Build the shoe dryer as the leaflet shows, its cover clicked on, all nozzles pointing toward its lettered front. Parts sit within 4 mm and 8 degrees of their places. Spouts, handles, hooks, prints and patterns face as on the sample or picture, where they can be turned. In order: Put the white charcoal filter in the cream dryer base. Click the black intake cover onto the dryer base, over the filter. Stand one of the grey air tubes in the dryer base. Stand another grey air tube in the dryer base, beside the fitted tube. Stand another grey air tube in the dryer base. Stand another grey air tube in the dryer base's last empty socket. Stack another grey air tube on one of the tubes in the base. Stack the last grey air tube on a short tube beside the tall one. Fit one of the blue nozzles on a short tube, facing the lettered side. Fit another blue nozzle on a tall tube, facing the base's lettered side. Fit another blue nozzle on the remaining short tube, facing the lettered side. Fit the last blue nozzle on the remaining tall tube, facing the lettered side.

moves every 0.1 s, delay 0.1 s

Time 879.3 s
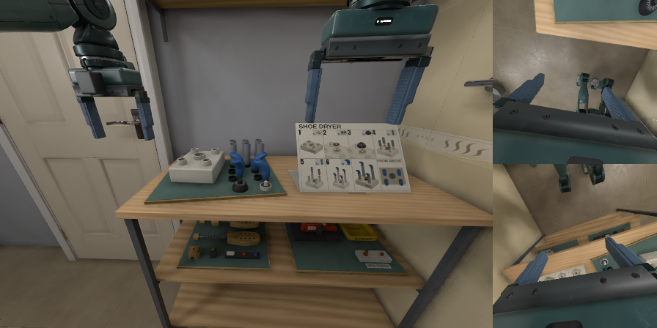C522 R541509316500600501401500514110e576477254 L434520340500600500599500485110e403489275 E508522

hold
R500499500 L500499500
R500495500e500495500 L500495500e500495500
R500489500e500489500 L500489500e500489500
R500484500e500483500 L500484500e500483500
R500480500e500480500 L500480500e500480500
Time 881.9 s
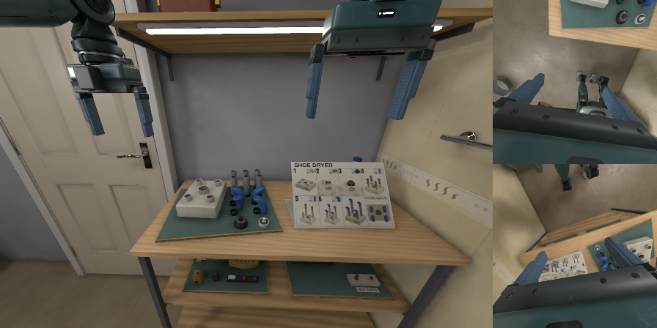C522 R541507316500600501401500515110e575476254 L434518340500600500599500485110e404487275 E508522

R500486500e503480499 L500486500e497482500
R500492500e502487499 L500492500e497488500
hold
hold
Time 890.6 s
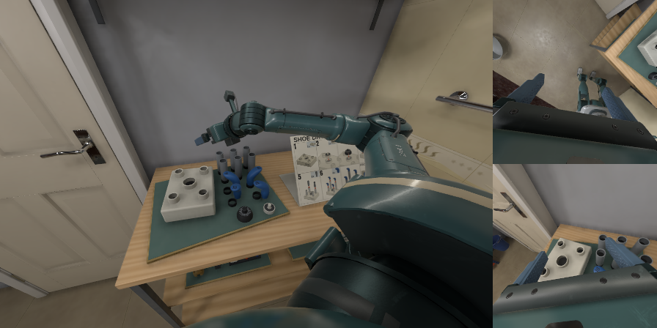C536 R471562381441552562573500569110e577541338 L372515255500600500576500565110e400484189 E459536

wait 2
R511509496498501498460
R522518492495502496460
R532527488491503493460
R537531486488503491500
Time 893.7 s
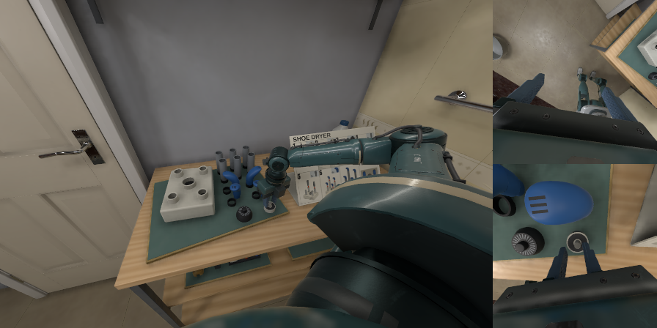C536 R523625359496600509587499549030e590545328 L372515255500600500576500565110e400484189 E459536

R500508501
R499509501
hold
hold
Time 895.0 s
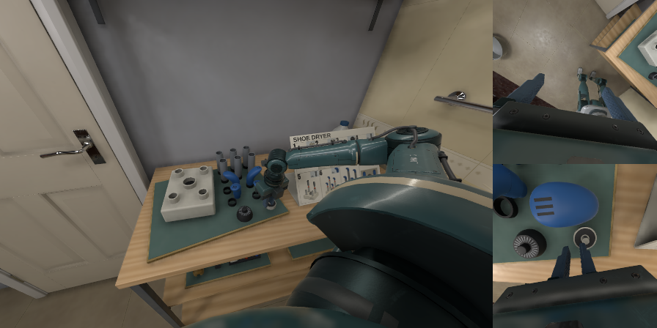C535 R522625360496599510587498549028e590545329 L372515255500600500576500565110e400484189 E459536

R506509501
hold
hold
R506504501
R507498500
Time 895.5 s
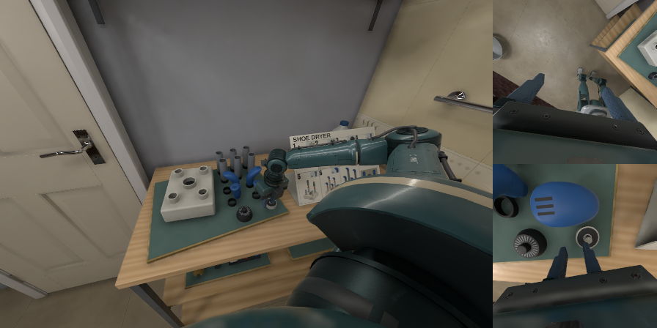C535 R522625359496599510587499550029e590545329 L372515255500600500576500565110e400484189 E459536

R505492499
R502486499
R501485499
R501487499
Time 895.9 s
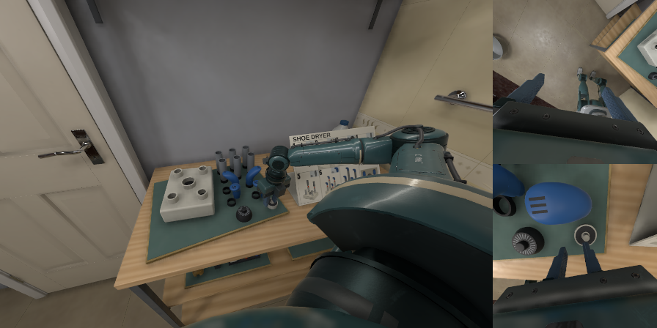C536 R524621359496600509587499549030e592544327 L372515255500600500576500565110e400484189 E459536

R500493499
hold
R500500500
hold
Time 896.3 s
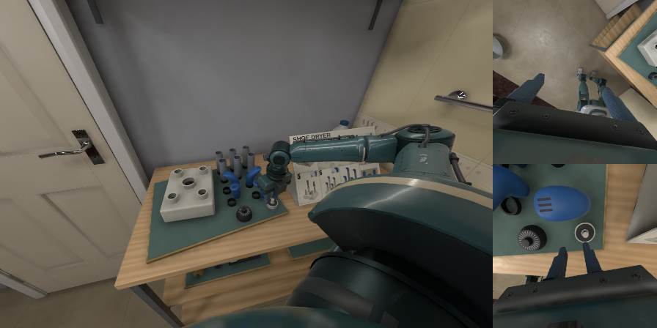C536 R524618358496600509587499549030e592544326 L372515255500600500576500565110e400484189 E459536

R500499500
R500492499500502500500
R501485500500504500500
R505491506500506500500
R509502512500507500500
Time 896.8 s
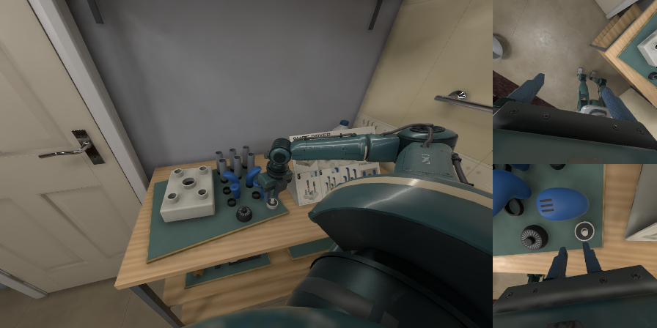C536 R524614359497600509589499546030e593543325 L372515255500600500576500565110e400484189 E459536

R509509515500507500500
R507511513500506500500
R504508508500504499500
hold
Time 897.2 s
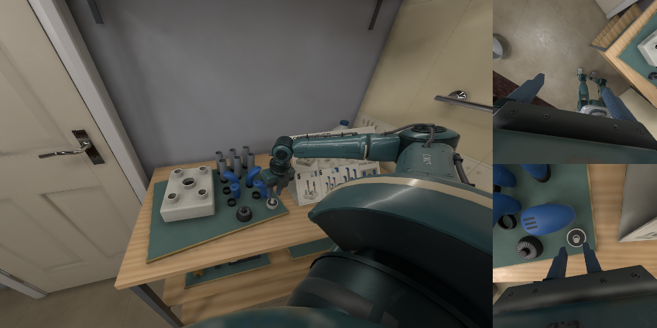C536 R528618364498600509593499537030e593543326 L372515255500600500576500565110e400484189 E459536

R500500500500500500500
hold
R500501500
R499507500
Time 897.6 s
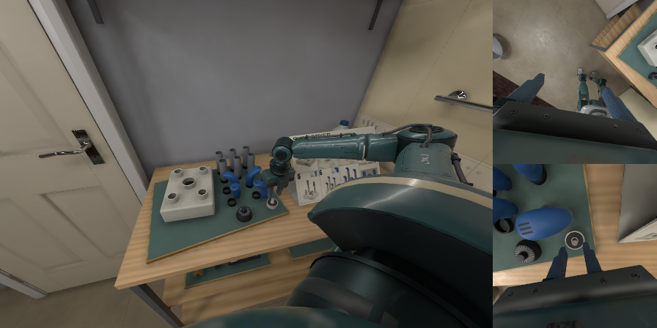C536 R528618364498600509593499537030e593543326 L372515255500600500576500565110e400484189 E459536

R499513500500500501500
R500516501
R500516501
R500513501
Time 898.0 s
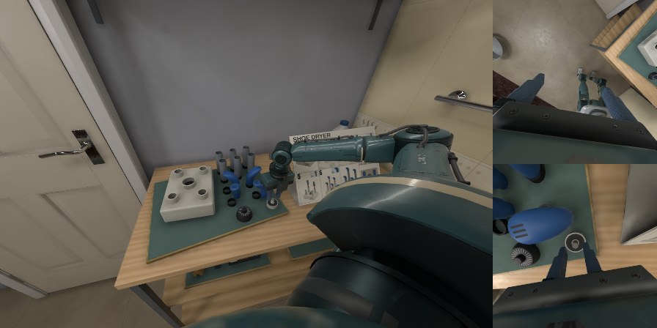C536 R528623364497600509593499537030e591545327 L372515255500600500576500565110e400484189 E459536

R499509501500500500470
R499506500
R500503500
hold
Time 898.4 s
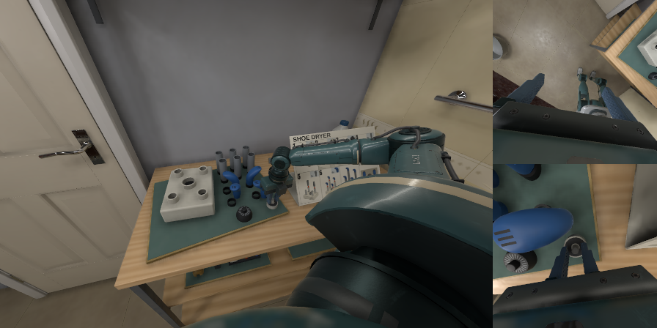C536 R527627365497600509593499537015e591545328 L372515255500600500576500565110e400484189 E459536

hold
hold
hold
hold
R499491499
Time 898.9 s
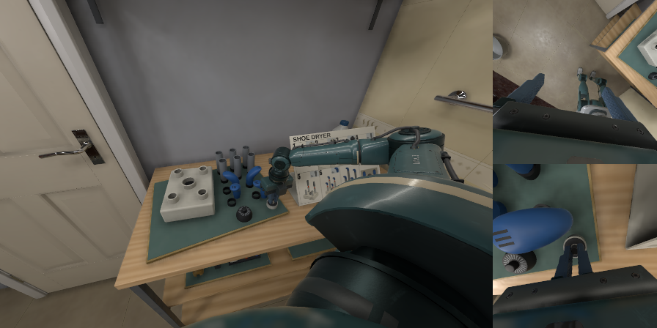C536 R527627365497600509593499537011e591545328 L372515255500600500576500565110e400484189 E459536

R496481498
R486474492
R476471486500499500500
R466468481500498500500
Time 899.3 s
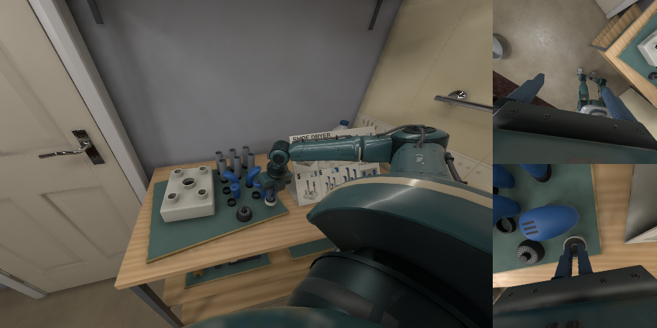C536 R522617362497600509593499537011e590544328 L372515255500600500576500565110e400484189 E459536

R462469479499498499500
R458471479499498499500
R456473481500497500500
R453477485500497500500
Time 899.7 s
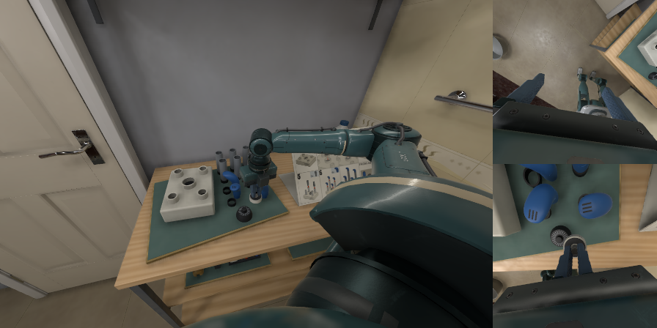C536 R504604353497600509592499540011e579546336 L372515255500600500576500565110e400484189 E459536

R450481490500497500500e453500523
R448487501
R448493511500498500500
R448497518500497501500
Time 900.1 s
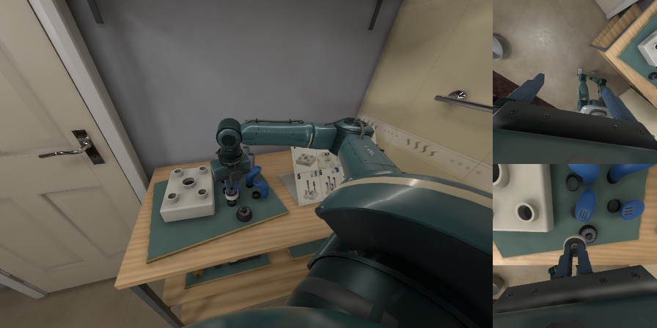C536 R482598353497600508590499543011e558547345 L372515255500600500576500565110e400484189 E459536

R450498524500497501500
R451499528501497501500
R452499529
R453500530501498501500
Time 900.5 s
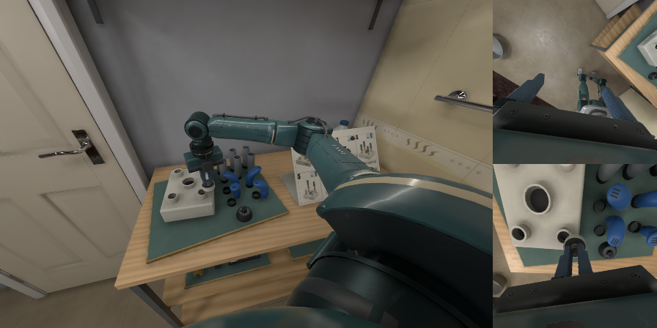C536 R461598364497600508588499547011e537548347 L372515255500600500576500565110e400484189 E459536

R454501530e449496494
R460503527501498501500e453495492
R469505521
R482509514
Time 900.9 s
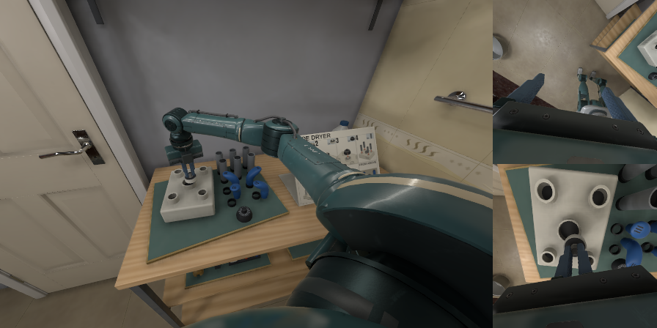C536 R445599375496600508587500549011e517546344 L372515255500600500576500565110e400484189 E459536

R492511508
R498509503
hold
hold
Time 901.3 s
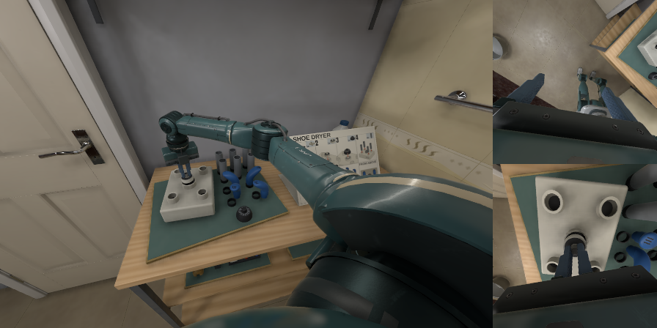C536 R442602377496600508587500549011e514548343 L372515255500600500576500565110e400484189 E459536

hold
R501502502
R501503502
R500504502
R500504501
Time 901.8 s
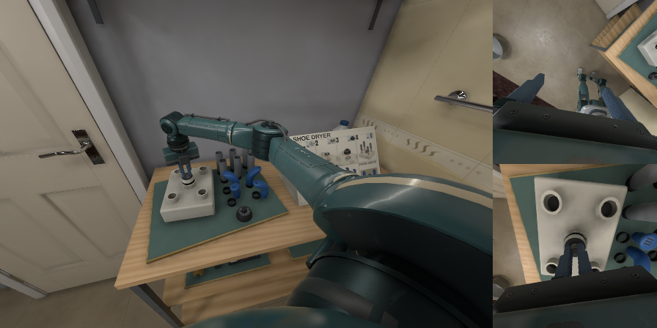C536 R443603377496600508587500549011e514548343 L372515255500600500576500565110e400484189 E459536

R500504500
R500504500
R500505500
R500505499500500499500
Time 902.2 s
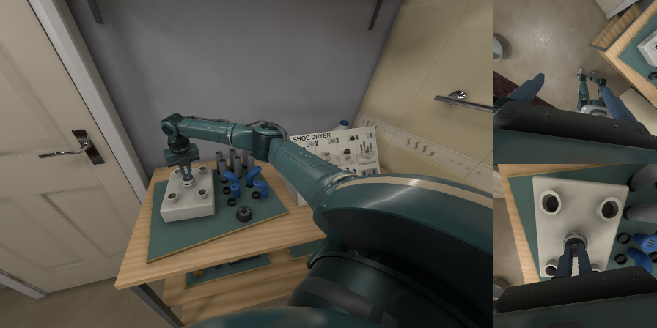C536 R443605378496600508587500549011e514549343 L372515255500600500576500565110e400484189 E459536

hold
R500502500
hold
hold
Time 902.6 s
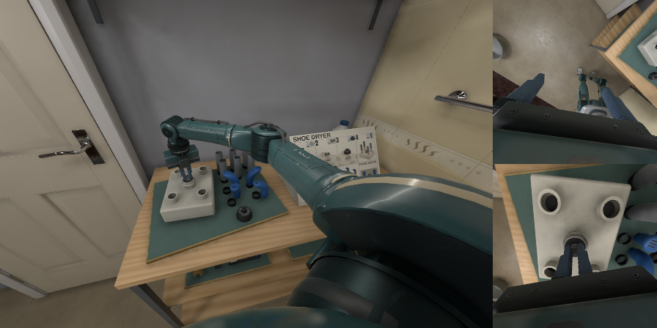C536 R443606377497600508587499549011e513549343 L372515255500600500576500565110e400484189 E459536

R500504500
R500509500
R500510500
R500508501
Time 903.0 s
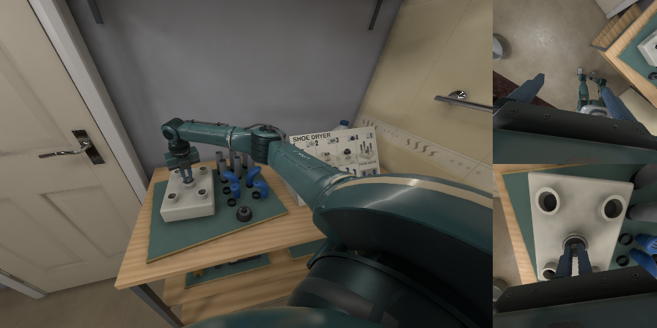C536 R443609377497600508587499549011e513551343 L372515255500600500576500565110e400484189 E459536

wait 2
R500501500
hold
R500501500500500500510
hold
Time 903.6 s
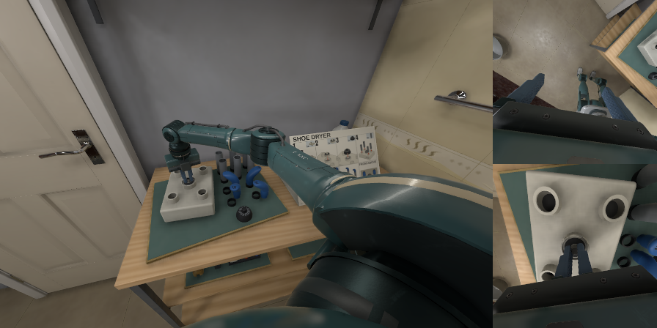C536 R443609378497600508587499549012e513551343 L372515255500600500576500565110e400484189 E459536

hold
hold
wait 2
R501491499
R505483496500500500513
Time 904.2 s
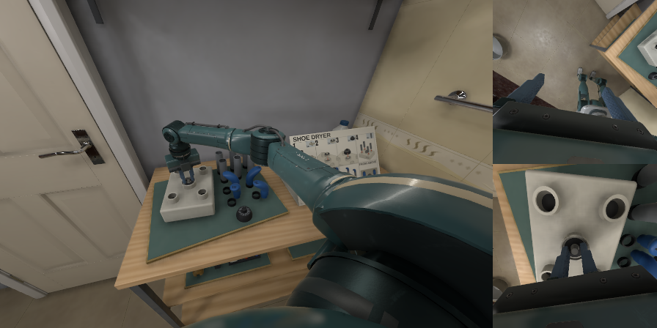C536 R443609377497600508587499549021e513551343 L372515255500600500576500565110e400484189 E459536

R516479489
R527480482
R538484478e548493510
R545488475e552494508
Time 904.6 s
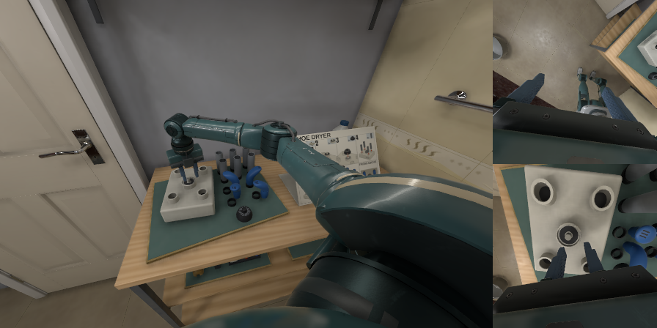C536 R451601372496600509587499549034e527548347 L372515255500600500576500565110e400483189 E459536

R550494475e555498504
R552501476e553501500
R552507479e551501496
R551514480498501499500e551504492
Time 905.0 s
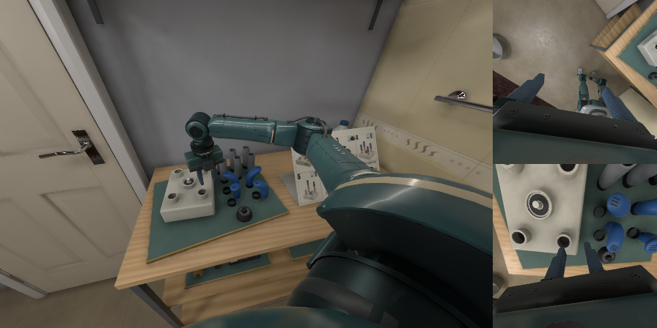C536 R471599362496599509587499549034e550548347 L372515255500600500576500565110e400484189 E459536

R549520482e548503489
R546525484
R540527487
R533526489
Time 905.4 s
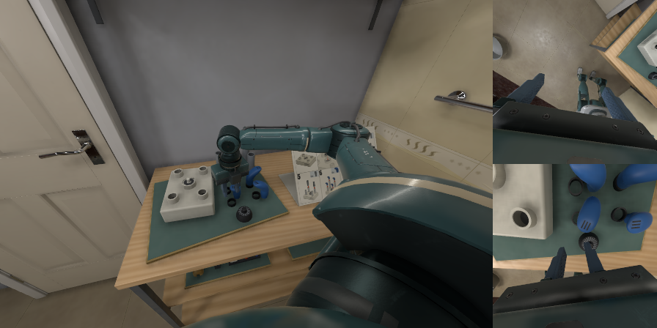C536 R491608354496600508588499548034e569549341 L372515255500600500576500565110e400484189 E459536

R520523494
R508519498
R502511500
hold
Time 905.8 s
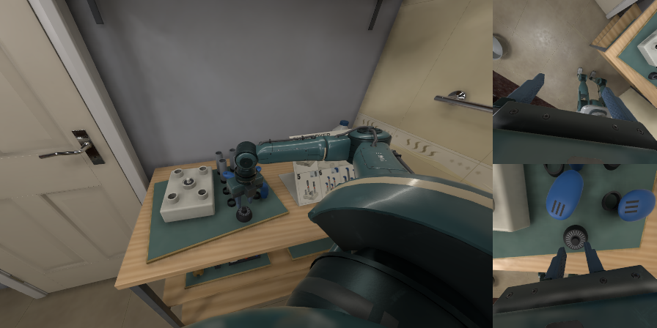C536 R499617352497600508588499548034e574550339 L372515255500600500576500565110e400484189 E459536

hold
R500506501
R499512502
R499516501
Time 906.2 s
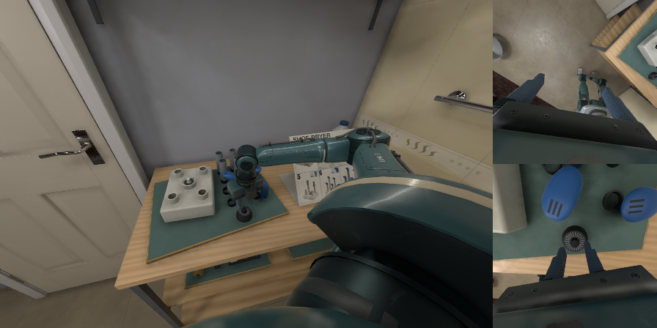C536 R499620352497600508588499548034e573551339 L372515255500600500576500565110e400484189 E459536

R499516501499499500500
R499513501
R500509501500500500466
R500505500
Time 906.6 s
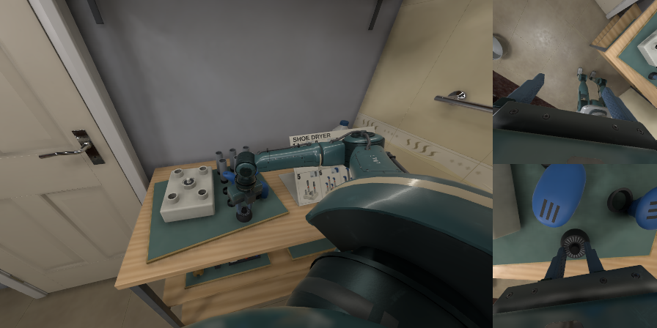C536 R498625353497600507587499549030e572553339 L372515255500600500576500565110e400484189 E459536

R500503500
hold
hold
hold
R499489500
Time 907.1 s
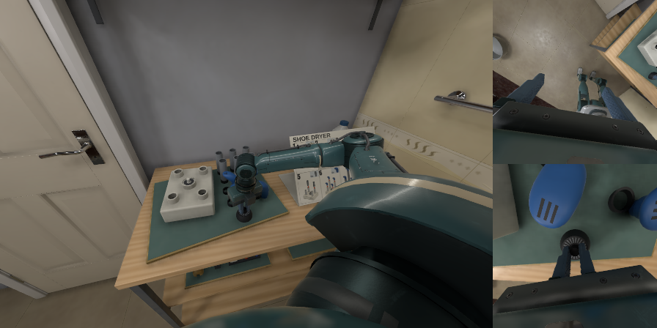C536 R498626353497600507587499549017e572553339 L372515255500600500576500565110e400484189 E459536

R496476499
R486465498500499500500
R475462497500498500500
R466464498500497499500
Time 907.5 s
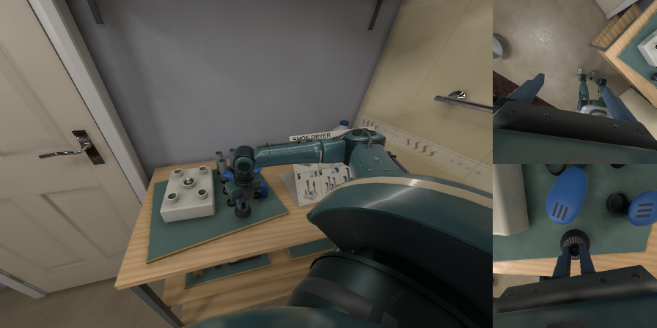C536 R494615352497600507587499549017e568551341 L372515255500600500576500565110e399484189 E459536

R460467499500497499500e462492514
R457469501500497500500
R457471505500497500500
R458472513500497500500
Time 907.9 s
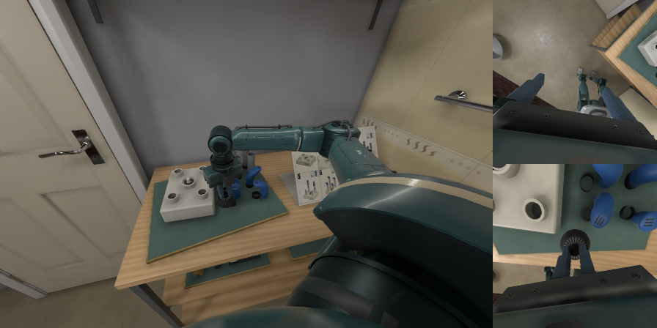C536 R478601352497600507585499553017e551548346 L372515255500600500576500565110e400484189 E459536

R460474521500497500500
R461482528500497501500
R462490533500497501500
R461500535501497501500
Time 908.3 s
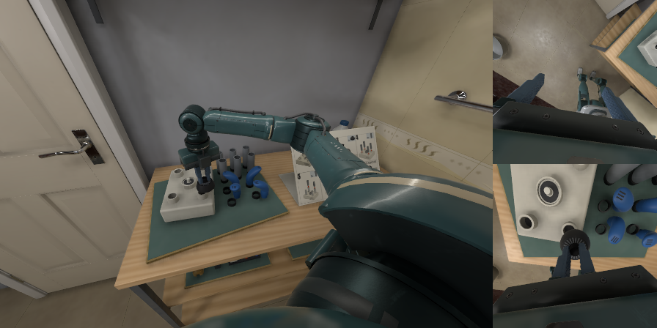C536 R460592362497600506582499557017e533545348 L372515255500600500576500565110e400484189 E459536

R461508533501497500500
R465515528501498500500e458500490
R473517521501499501500
R484517513
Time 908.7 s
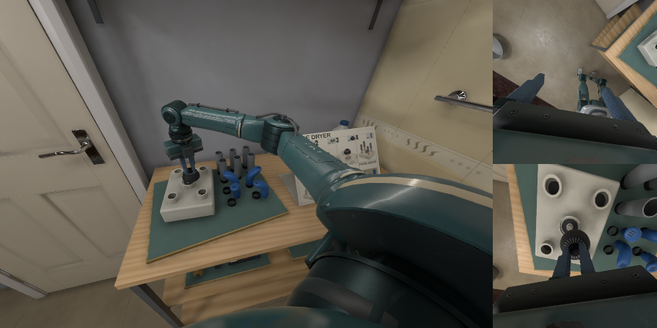C536 R446596375497600505580499559017e515545344 L372515255500600500576500565110e400484189 E459536

R493517506
R498511503
hold
hold
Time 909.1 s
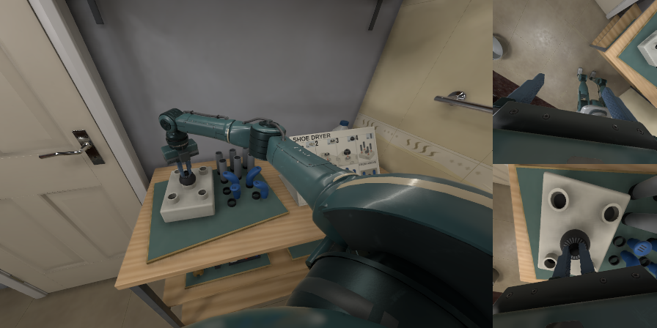C536 R442601377496600506580499560017e512547343 L372515255500600500576500565110e400484189 E459536

hold
R501503500500499500500
R501506500
R501507500
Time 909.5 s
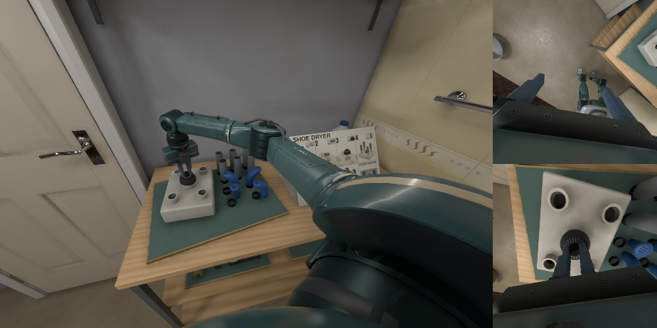C536 R443602377496600506580499560017e513548343 L372515255500600500576500565110e400484189 E459536

R500506500501500500500
R500507500
R500507500
R500505500
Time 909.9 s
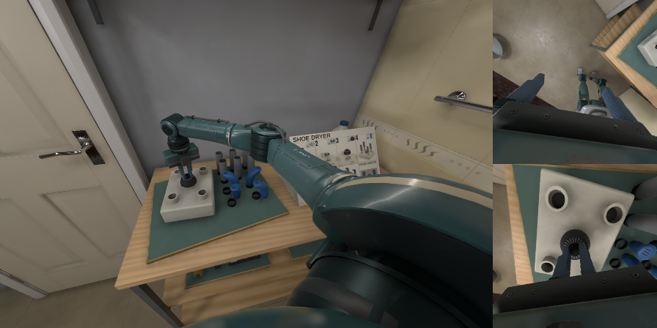C536 R443605377496600507580499560017e513549343 L372515255500600500576500565110e400484189 E459536

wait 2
R500506500
R500510500
R500513500
R500515500
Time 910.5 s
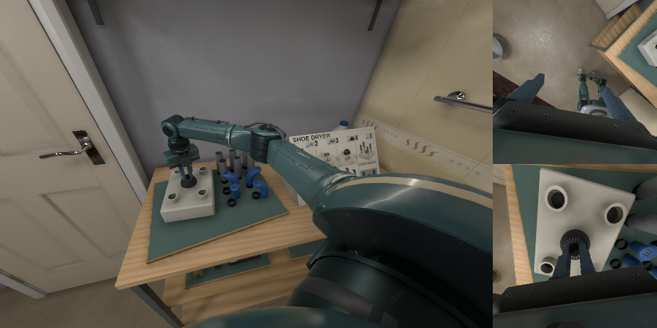C535 R442605378496600507580499560017e512550343 L372515255500600500576500565110e399484189 E459536

R500517500
R500519500
hold
hold
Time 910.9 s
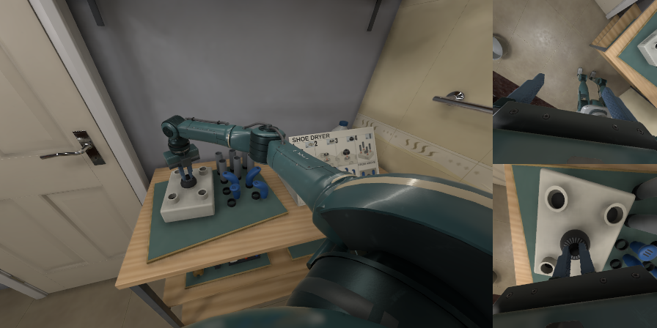C535 R442605378496600508580499560017e512550344 L372515255500600500576500565110e399484189 E459536

R500514500
R500509500
R500505500
R500501500
R500500500
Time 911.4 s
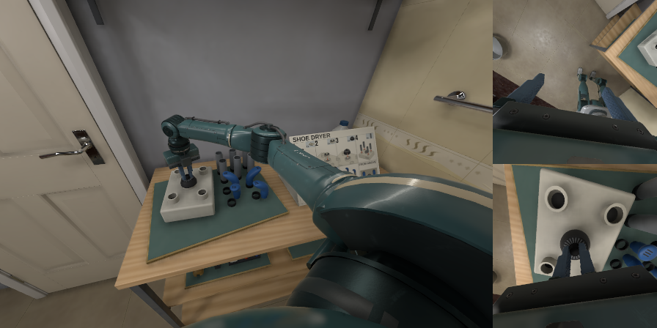C536 R443605378496600507580499560017e513550343 L372515255500600500576500565110e399484189 E459536

R500498500
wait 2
R500500500
R500502500499500500513
R500503500
